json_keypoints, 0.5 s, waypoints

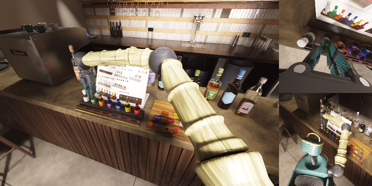R 883 115 130, 0 0 -100, -57 -82 0, 20. Base. Head -16 36. Camera 135 -24 616, 78 -22 -59, -27 -96 0
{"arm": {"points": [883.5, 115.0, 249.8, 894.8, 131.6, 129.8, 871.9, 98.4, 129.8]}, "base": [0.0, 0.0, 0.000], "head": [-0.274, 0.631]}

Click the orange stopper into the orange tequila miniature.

{"arm": {"points": [882.9, 115.0, 249.5, 898.4, 137.8, 129.5, 866.9, 92.1, 129.6]}}
